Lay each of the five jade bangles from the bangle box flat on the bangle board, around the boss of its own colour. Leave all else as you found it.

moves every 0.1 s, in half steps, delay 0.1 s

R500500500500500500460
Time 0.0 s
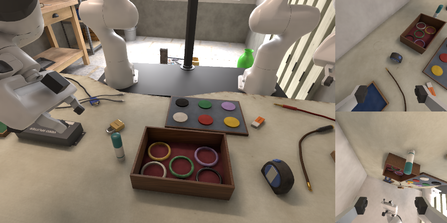C538 R453566327569570483492531595080e436469436 L599552333449573455445513583080e620462458

R508500499500500502460
R520500498498500504460
R532502497497502512500
R536506495496504524500
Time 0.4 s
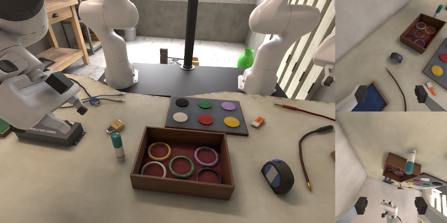C538 R456567326567572482492532594072e436469437 L599552333449573455445513583080e620462458

R536508495495504533460
R532510495493504535475
R530512496493502537500
R530512496493502537500
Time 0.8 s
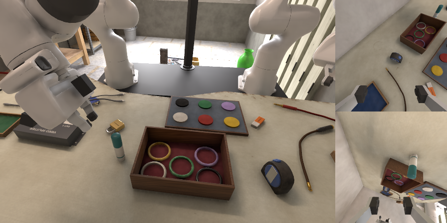C538 R463568325549584478487533594038e441468439 L599552333449573455445513583080e620462458

R532514495493504537500
R532514495491504537500
R542516495491502537500
R550520494491500535500
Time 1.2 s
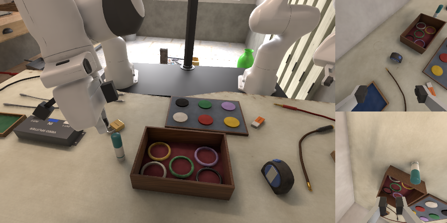C538 R470571324524593472480532592015e445468439 L600552333449573455445513583080e620462458

R566528493492498527500
R582538492495494512500
R594540493498490502500
R596540492504488496500
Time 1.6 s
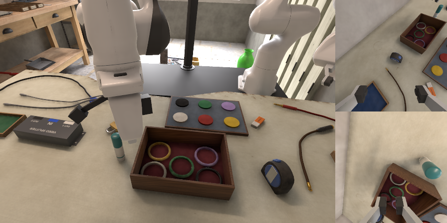C538 R486578322510595469472532590015e451471434 L600552333449573455445513583080e620462458

R598540492510488495500
R596542490516490501500
R586540493517492507500
R572538494515494511500
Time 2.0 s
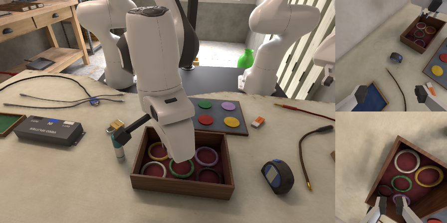C538 R507587320512597479465524591015e458479424 L599552333449573455445513583080e620462458

R548532496509498511500
R526524498504498506500
R510514499
R502508498500500500500
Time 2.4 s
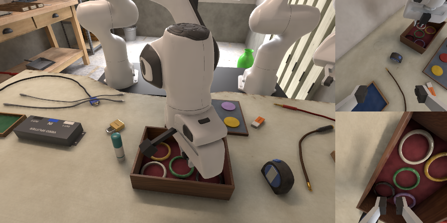C538 R516593320506599486462515591015e465486418 L599552333449573455445513583080e620462458

R502504500
hold
hold
R500520500
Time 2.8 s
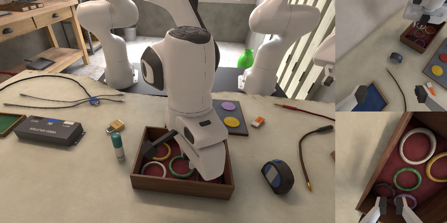C538 R516594319506599486462515591015e466487418 L600552333449573455445513583080e620462458

R500540502
R500558502
R500560500498500500500
R500550500
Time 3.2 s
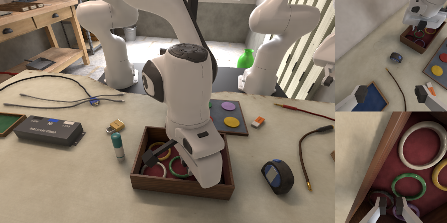C538 R516603320506599486462515591015e467490415 L599552333449573455445513583080e620462458

R500534500
R500514500
R500508502
R500504500500500500493
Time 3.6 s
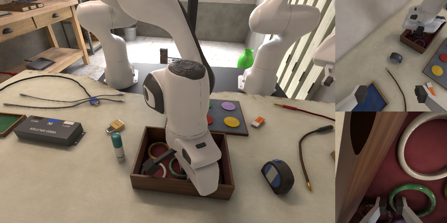C538 R516609320506599485462516591015e469494412 L599552333449573455445513583080e620462458

hold
hold
hold
R500504502500500500497
hold
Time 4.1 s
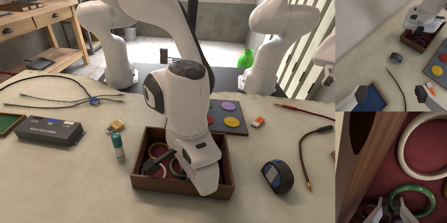C538 R516609319506599485462516591008e469494412 L600552333449573455445513583080e620462458

R500504502500500500497
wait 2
R500490502
R500472502
R502442504
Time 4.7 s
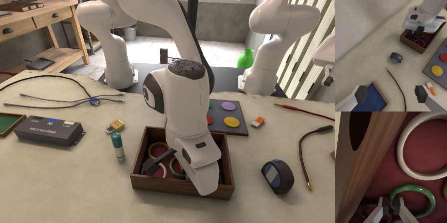C538 R516609320506599485462516591007e469494413 L599552333449573455445513583080e620462458

R507422515
R517426543496498496500
R530444570492494495500
R535468586487492491500
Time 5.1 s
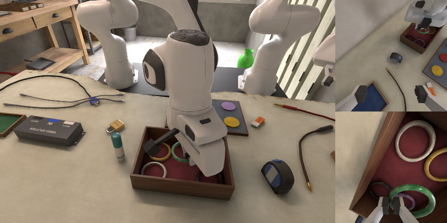C538 R518594324508598483462518590007e466485420 L600552333449573455445513583080e620462458

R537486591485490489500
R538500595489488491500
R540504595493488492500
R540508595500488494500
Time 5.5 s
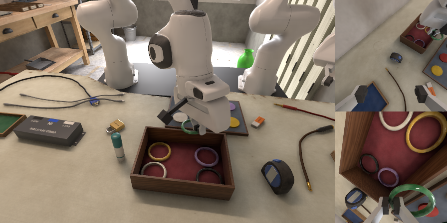C538 R526590344516595474457530585007e465476432 L599552333449573455445513583080e620462458

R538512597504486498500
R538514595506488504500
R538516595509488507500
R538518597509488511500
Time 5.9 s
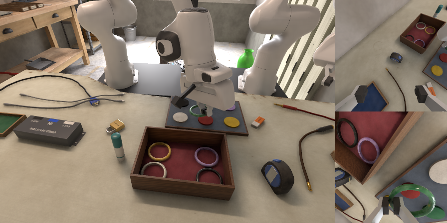C538 R535592365520595477450531581000e466472439 L599552333449573455445513583080e620462458

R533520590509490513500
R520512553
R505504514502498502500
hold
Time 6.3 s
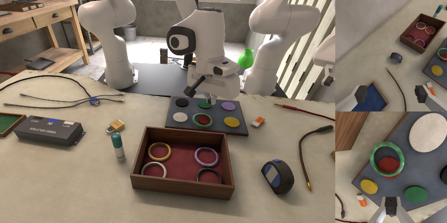C538 R542596382514597483442522579000e469472444 L600552333449573455445513583080e620462458

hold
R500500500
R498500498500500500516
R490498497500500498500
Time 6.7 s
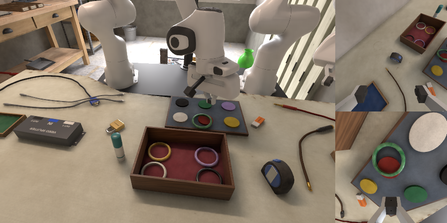C538 R542596382515598483442522578000e469472444 L599552333449573455445513583080e620462458

R477494490502502496500
R461486483506502494500
R452480480508502493500
R456482481512504497500
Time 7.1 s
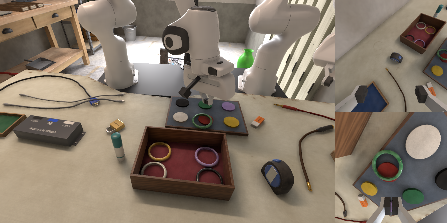C538 R537594380517597485443523579013e465470444 L600552333449573455445513583080e620462458

R469488488514502499500
R481494491512500501500
R488496495
R492498497502500500500
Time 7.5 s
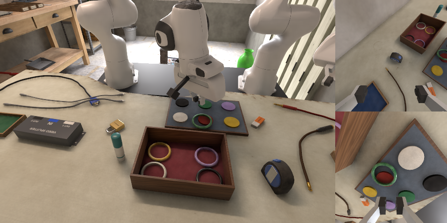C538 R529591377519598493445517582016e461468446 L599552333449573455445513583080e620462458

R494500498
hold
R500500498
hold
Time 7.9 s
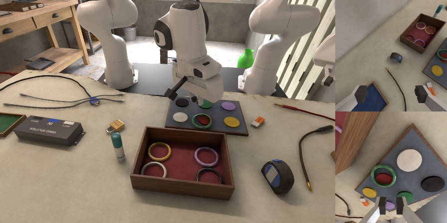C538 R528591377519598494445516582016e460468446 L600552333449573455445513583080e620462458

hold
R500520500500502502500
R500540500
R500558500
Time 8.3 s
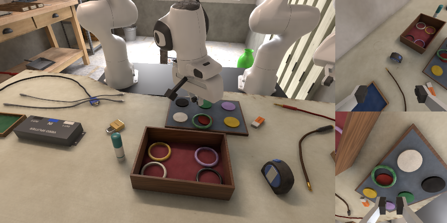C538 R528592376519598494445516582016e461469445 L599552333449573455445513583080e620462458

R500560500
R500550500
R500532500
R500516502
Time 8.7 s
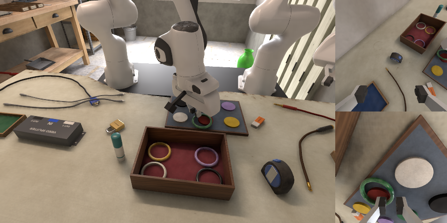C538 R528604376518598494445515582016e466474437 L599552333449573455445513583080e620462458

R500508502
hold
R500502500
R500500500500500500493
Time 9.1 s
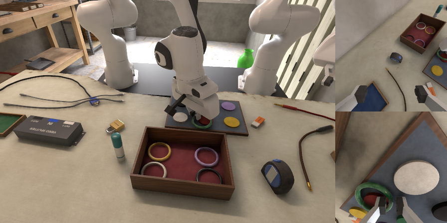C538 R528607376518598494445515582016e467475435 L600552333449573455445513583080e620462458

R500500500
hold
hold
R500500500500500500497
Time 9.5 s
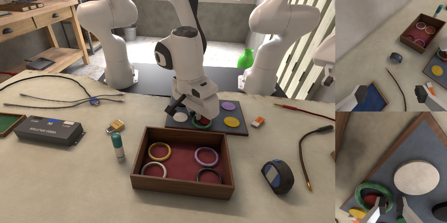C538 R528607376518598494445515582009e467475435 L599552333449573455445513583080e620462458

hold
R500500500500500500497
hold
hold
R500486500
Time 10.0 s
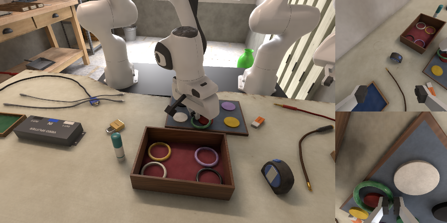C538 R528607376518598494445515582007e467475435 L599552333449573455445513583080e620462458

R502470506498498500500
R510458531488494499500
R517456561480490502500
R523468584486486505500
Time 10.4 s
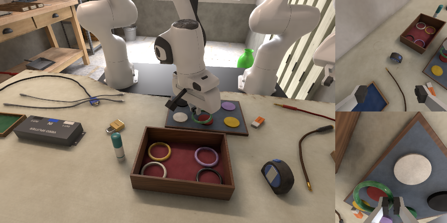C538 R529601379519598491444519580007e465472441 L599552333449573455445513583080e620462458

R525486590501484508500
R520504577511486515500
R513510557514490521500
R507518534509494517500
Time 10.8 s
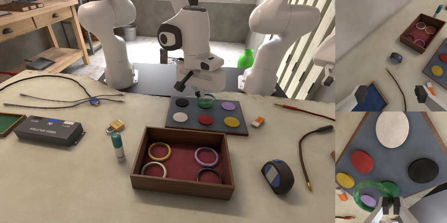C538 R534597397513599490434517573007e464468451 L599552333449573455445513583080e620462458

R503520516507496509500
R500516506504498506500
R502508502
hold
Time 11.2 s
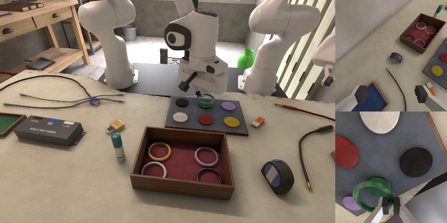C538 R535601402504600495431506572007e466469450 L599552333449573455445513583080e620462458

hold
hold
R498512500500500502500
R498522498498502506500
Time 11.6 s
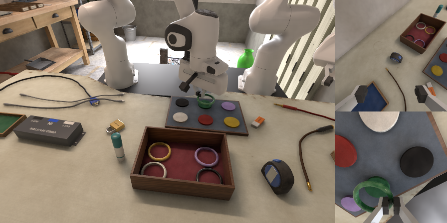C538 R535602402504600495431506572007e467469449 L600552333449573455445513583080e620462458

R500522500498500506500
R502516502
R500512500500500502500
R500506498500502500506
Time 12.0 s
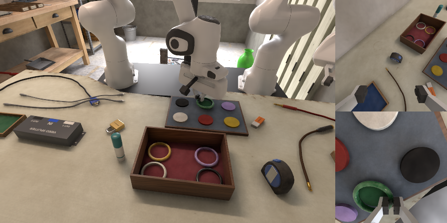C538 R535606402501600495431504572007e470471447 L599552333449573455445513583080e620462458

R500502500500500500500
hold
hold
hold
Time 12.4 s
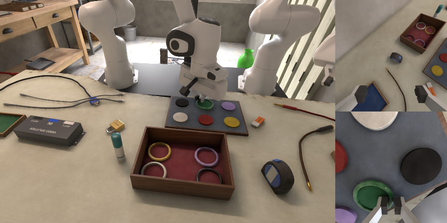C538 R535607402500600495431504572013e470471447 L600552333449573455445513583080e620462458

hold
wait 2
R500486500
R500472494500500500503
R495462466500500498500
